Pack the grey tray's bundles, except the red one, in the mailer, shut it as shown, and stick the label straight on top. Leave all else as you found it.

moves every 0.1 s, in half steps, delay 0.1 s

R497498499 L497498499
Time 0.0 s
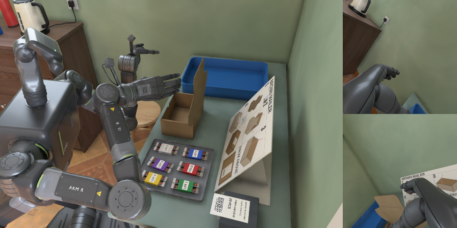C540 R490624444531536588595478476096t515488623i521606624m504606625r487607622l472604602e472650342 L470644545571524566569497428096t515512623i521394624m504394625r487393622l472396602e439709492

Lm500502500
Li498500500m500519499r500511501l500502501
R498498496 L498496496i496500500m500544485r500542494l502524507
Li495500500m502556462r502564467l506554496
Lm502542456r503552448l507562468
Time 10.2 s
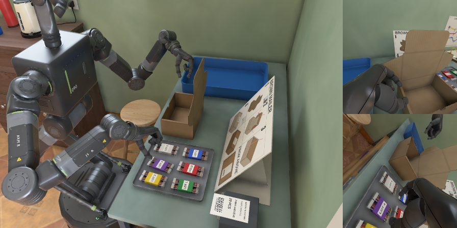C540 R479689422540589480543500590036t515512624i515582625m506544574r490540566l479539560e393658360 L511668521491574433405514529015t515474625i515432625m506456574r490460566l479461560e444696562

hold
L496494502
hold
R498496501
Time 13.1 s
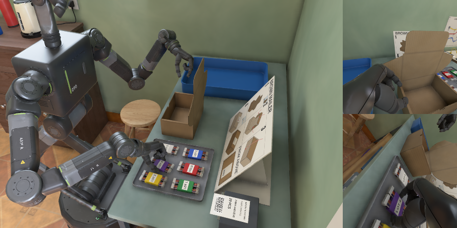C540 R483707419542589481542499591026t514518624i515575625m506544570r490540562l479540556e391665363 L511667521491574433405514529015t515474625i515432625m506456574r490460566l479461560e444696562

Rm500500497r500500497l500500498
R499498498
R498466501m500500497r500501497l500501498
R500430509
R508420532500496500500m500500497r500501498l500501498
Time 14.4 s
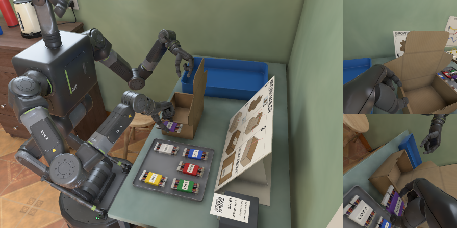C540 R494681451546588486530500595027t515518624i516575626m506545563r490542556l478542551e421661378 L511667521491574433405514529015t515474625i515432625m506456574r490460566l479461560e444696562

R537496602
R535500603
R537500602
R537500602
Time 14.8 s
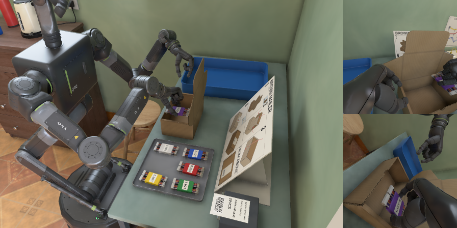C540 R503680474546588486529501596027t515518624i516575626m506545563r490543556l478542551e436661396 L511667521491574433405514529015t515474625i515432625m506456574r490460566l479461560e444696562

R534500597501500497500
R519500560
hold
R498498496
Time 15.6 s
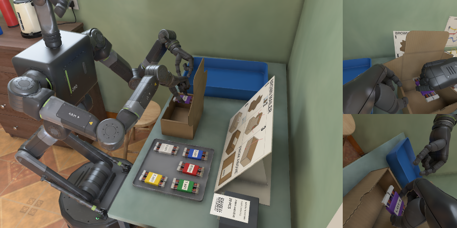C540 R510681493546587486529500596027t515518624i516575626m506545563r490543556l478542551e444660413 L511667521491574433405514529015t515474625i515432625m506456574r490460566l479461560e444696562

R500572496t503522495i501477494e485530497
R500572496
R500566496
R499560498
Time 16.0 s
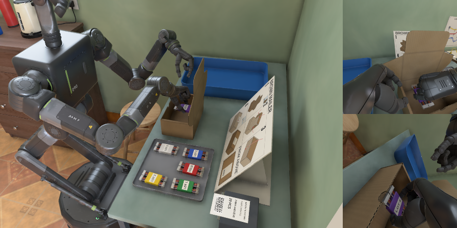C540 R511695492546587486529500596027t516518624i514575625m506545563r490543556l478542551e441666412 L511667521491574433405514529015t515474625i515432625m506456574r490460566l479461560e444696562

R499546498t501521495i503479495
R497534499t501516497i503484497
R497516499t500505499i501495499
Rt500499500i500501500
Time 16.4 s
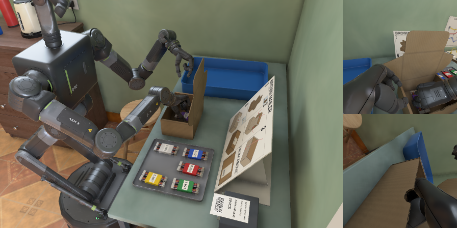C540 R511706492546587486529500596027t516518624i514575625m506545563r490543556l478542551e438671413 L511667521491574433405514529015t515474625i515432625m506456574r490460566l479461560e444696562

Rt500499500i499501500
R499498498t500498500i499501500
Rt501498500i500502500
Rt500494500i500505500m500500502r500499502l500499501
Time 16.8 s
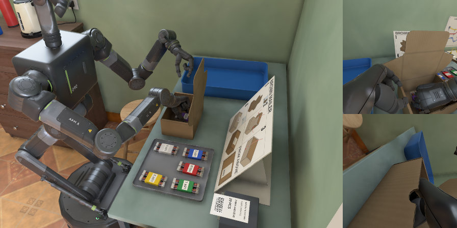C540 R511707492546587486529500596030t516516624i513578625m506545563r490543556l478542551e438671413 L511667521491574433405514529015t515474625i515432625m506456574r490460566l479461560e444696562

Rt500493500i501505500m500499506r501497503l501497503
Rm500500506r500498506l501497506
Rt499498500i501501500m500500506r500499504l501499504
Rt500501500m500500506r500500503l500500502
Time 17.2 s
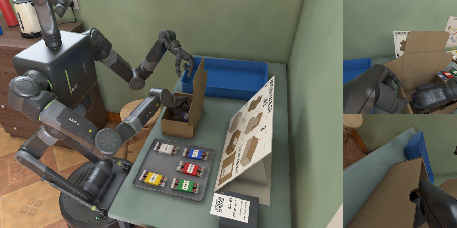C540 R511707492546587486529500596039t516509624i514583625m506544569r490540560l478539555e438671413 L511667521491574433405514529015t515474625i515432625m506456574r490460566l479461560e444696562

Rr500501504l500500502
Rt500502500r500500504
Rr500501503
Rr500500502l501500502
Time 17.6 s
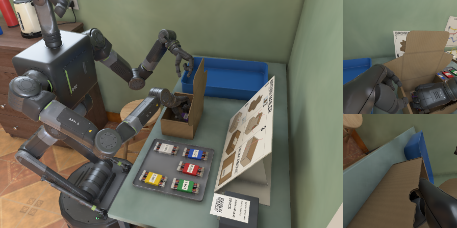C540 R511707492546587486529500596037t515511624i515582625m506544574r490540565l478539557e438671413 L511667521491574433405514529015t515474625i515432625m506456574r490460566l479461560e444696562

hold
hold
Rl500500501
R496496497
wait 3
R496456500
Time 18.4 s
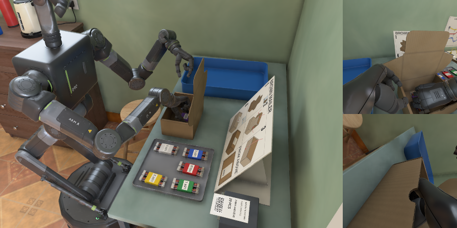C540 R511707492546587486529500596037t515511624i515582625m506544574r490540566l479539559e438671413 L511667521491574433405514529015t515474625i515432625m506456574r490460566l479461560e444696562

R492416502
R489398501
R487404497
R483420480
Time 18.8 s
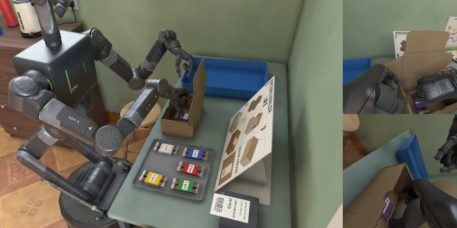C540 R510693492547587486529500596037t515511624i515582625m506544574r490540566l479539559e441666412 L511667521491574433405514529015t515474625i515432625m506456574r490460566l479461560e444696562

R479442459
R472466433501500502500
R466484412
R464494399501502502500
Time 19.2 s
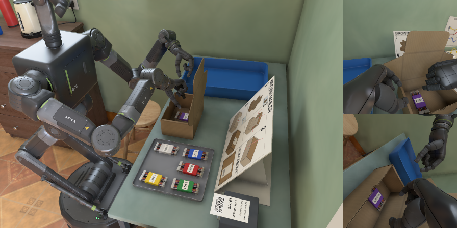C540 R506680484546588486529500596037t515511624i515582625m506544574r490540566l479539559e441661404 L511667521491574433405514529015t515474625i515432625m506456574r490460566l479461560e444696562

R464498399
R462504405500500504500
R460512408500500504500t500497500i501503500
R458526414
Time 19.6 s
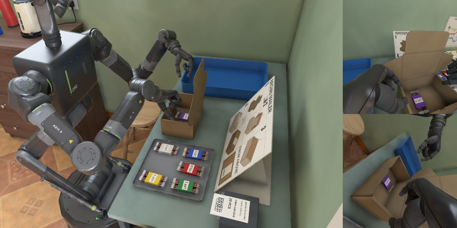C540 R498680463545588486529500596037t515511624i515582625m506544574r490540566l479539559e429662386 L511667521491574433405514529015t515474625i515432625m506456574r490460566l479461560e444696562

R457542421501500502500
R454554427500502504500i500501500e422508444
R455556435
R472536463
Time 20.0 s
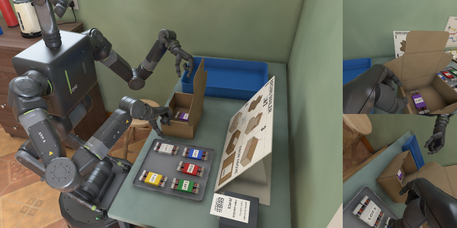C540 R488688445543589486530500595041t515509624i515585625m506544574r490540566l479539559e413664373 L511667521491574433405514529015t515474625i515432625m506456574r490460566l479461560e444696562

R489512488
hold
hold
hold
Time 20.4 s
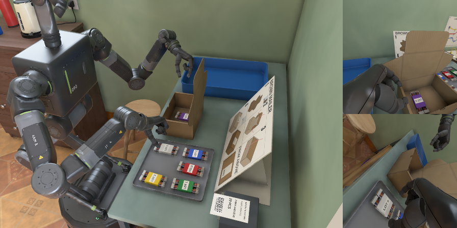C540 R485693440543589486530500595041t515508624i515585625m506544574r490540566l479539559e407665369 L511667521491574433405514529015t515474625i515432625m506456574r490460566l479461560e444696562

hold
R508520498t500502500i500499500
R514542497t500508500i500493500m500500499r500500499l500500499
R513548498t500503500i500498500m500500501r500499500l501500500
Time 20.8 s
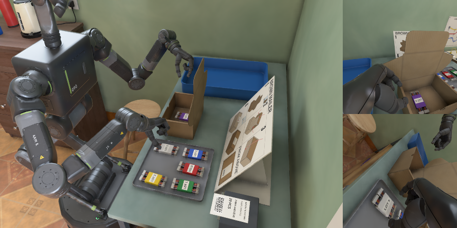C540 R486696440543589486531500595040t515509624i515585625m506544574r490540566l479539559e407665370 L511667521491574433405514529015t515474625i515432625m506456574r490460566l479461560e444696562

R508540498t500505500i500495500m500499500r500500499
R502536499t500498500i500501500m500500501r500500501l500500501
R499530498
R497518499t500498500
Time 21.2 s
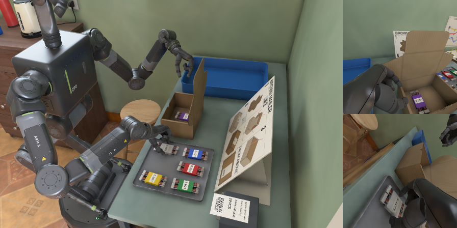C540 R488705440543589486530500595034t515513624i515581625m506544574r490540566l479539560e406669372 L511667521491574433405514529015t515474625i515432625m506456574r490460566l479461560e444696562

hold
R500500500
Rt500503500i500497500
Rt500505500i500495500
Rt500505500
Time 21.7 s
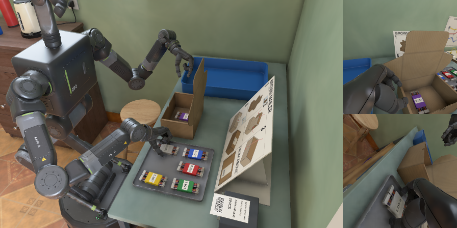C540 R488707440543589486530500595035t515512624i515581625m506544574r490540567l478539560e405670372 L511667521491574433405514529015t515474625i515432625m506456574r490460566l479461560e444696562

R499500498500500500500t500504500i500495500
Rt500504500i501495500
Ri500495500
Rt500504500i501495500r500500499l501500499
Rt501512498i502487498m500500497r500500497l501500498
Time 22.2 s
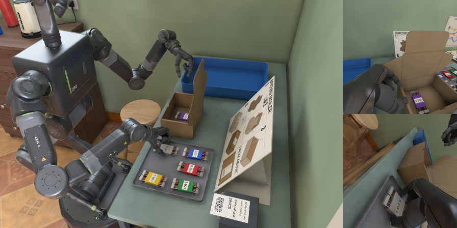C540 R488707440543589486530500595029t515517624i515577626m506544574r490540566l478539560e405670372 L511667521491574433405514529015t515474625i515432625m506456574r490460566l479461560e444696562

Rt502520496i503480496l501500497
Rt502521495i503479495m500500497r500500497
Rt502522495i503477495m500500497r500500497l501500497
R497500499i502477495m500500497r500500497
Rm500500497r500500497l501500498
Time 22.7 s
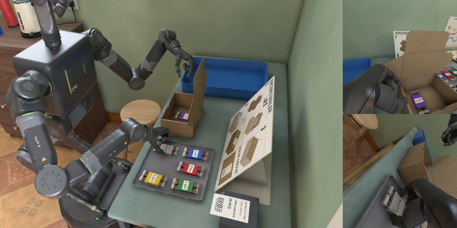C540 R488707440543589487530500595026t515519624i516576625m506544570r490540562l479539556e405670372 L511667521491574433405514529015t515474625i515432625m506456574r490460566l479461560e444696562

Rm500500497r500500497l500500498
hold
R499494498m500500497r500501497l500500498
R498462501
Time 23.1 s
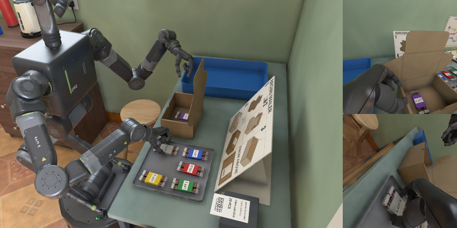C540 R488707440543589486530500595026t515519624i514576625m506544567r490540559l479539554e405670372 L511667521491574433405514529015t515474625i515432625m506456574r490460566l479461560e444696562

R500428504m500500497l500501498
R506412515499500498500
R513412529498498496500m500501498r499501499
R522420543500498496500
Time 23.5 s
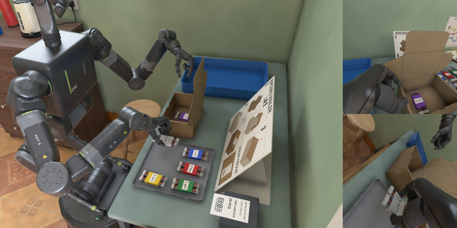C540 R489692442544589486530500595026t515519624i514576625m506544564r490541557l479540552e409666371 L511667521491574433405514529015t515474625i515432625m506456574r490460566l479461560e444696562

R527434553500498496500l500501499
R532454571r500501499
R533474586499500498500
R535488594
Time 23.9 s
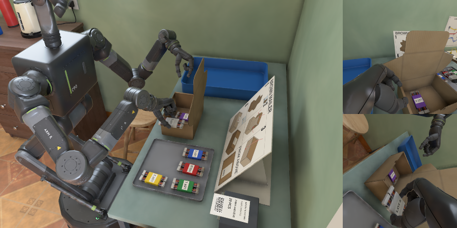C540 R496680456546588486529500596027t515519624i514576625m506545563r490542556l478541551e423662379 L511667521491574433405514529015t515474625i515432625m506456574r490460566l479461560e444696562

R534496597
R534500597
R535500599
R535500599
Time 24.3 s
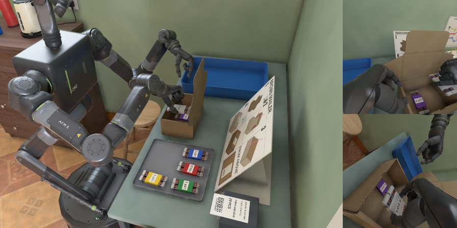C540 R504680477546588486529500596027t515519624i514576625m506545563r490542556l478541551e436661396 L511667521491574433405514529015t515474625i515432625m506456574r490460566l479461560e444696562

R532500589
R518498553
hold
R498498496
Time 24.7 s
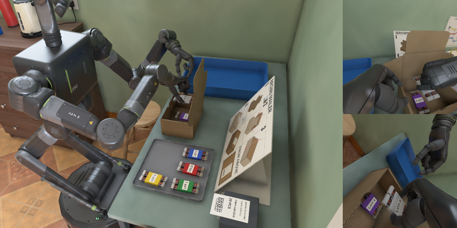C540 R510680493546588485529501596027t516519624i514576625m506545563r490542556l478541551e444659413 L511667522491574433405514529015t515474625i515432625m506456574r490460566l479461560e444696562

hold
hold
hold
R500536500
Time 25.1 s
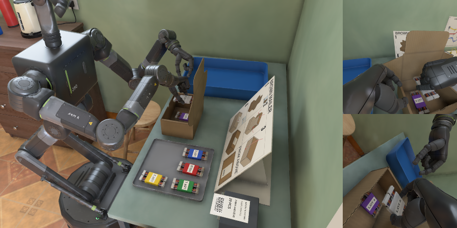C540 R510680492546588486529500596027t516519624i514576625m506545563r490542556l478541551e444660412 L511667521491574433405514529015t515474625i515432625m506456574r490460566l479461560e444696562

R501574497
R502588495
R501580497
R499564498t500521495r500501500l500501500
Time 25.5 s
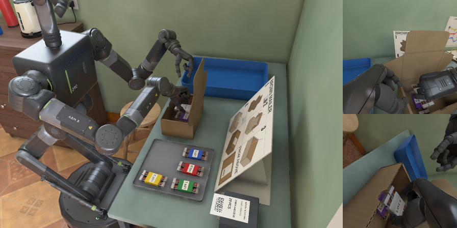C540 R511696492546588486529500596027t516519624i514576625m506545563r490542556l478541551e441666412 L511667521491574433405514529015t515474625i515432625m506456574r490460566l479461560e444696562

R499544498t500516497i502483497
R497522499t500506499i501494499l500500501
Rt501500500i500501500r500499500l500499500
Rt501499500i500501500
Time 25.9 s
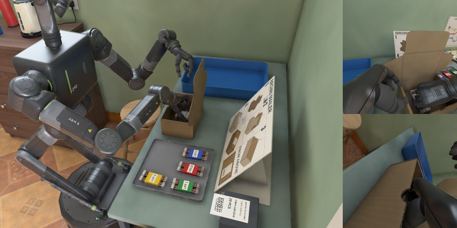C540 R511704492546588486529500596028t515518624i514576625m506545563r490543556l478542551e438671413 L511667521491574433405514529015t515474625i515432625m506456574r490460566l479461560e444696562

Rt501498500i500502500
Rt500498500i500502500
Rt500494500i500505500m500499502r500500501l501500501
Rm500499505r500498503l501498503
Rt500496500i501502500m500498507r500499506l501499505
Rm500499507r500499504
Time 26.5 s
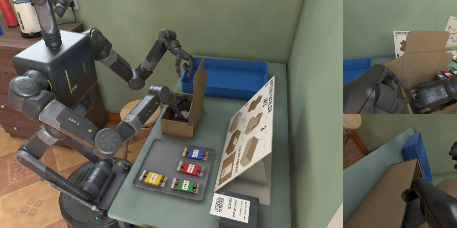C540 R511704492546588486529500596036t515512624i514582625m506544565r490541557l478540552e438671413 L511667521491574433405514529015t515474625i515432625m506456574r490460566l479461560e444696562

Rm500500506r500500503l500500502
Rr500500502l500500503
Rm500501503r500500502
Rr500500502
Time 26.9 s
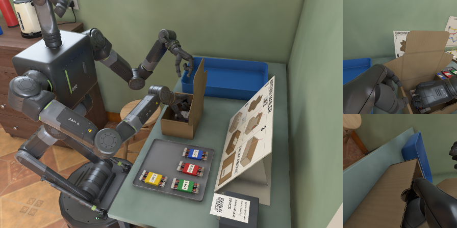C540 R511704492546588486529500596037t516511624i515582625m506543573r490540562l478539556e438671413 L511667521491574433405514529015t515474625i515432625m506456574r490460566l479461560e444696562

Rm500500501r500500502l500500502
R497490499r500500502
R494452501r500500502e515476494
R491412500l501500501e522458491
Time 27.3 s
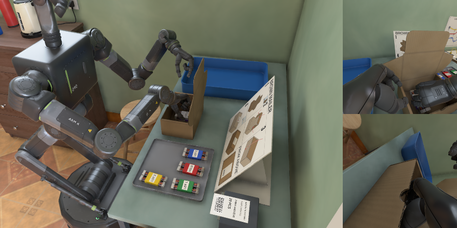C540 R511703492546588486529500596037t516511624i515582625m506544574r490540565l478539559e438671413 L511667521491574433405514529015t515474625i515432625m506456574r490460566l479461560e444696562

R487400496
R483408484
R476436458
R471460430
